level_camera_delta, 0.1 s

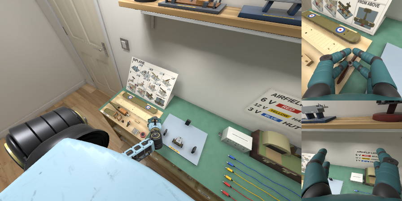R 469 141 88, 36 29 89, 92 5 -39, 112, tips 19 -66 131, 19 66 131, -19 66 131, -19 -66 131. L 26 696 358, -2 56 83, 100 0 2, 1, tips 19 9 130, 19 -8 129, -19 -17 132, -19 10 130. Base. Head 33 52. Camera 729, 0 79 62, 100 0 0

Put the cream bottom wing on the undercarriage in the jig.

R501500500 L501501500500500499506t500503501i500496501m500505499r500502501 B500500500
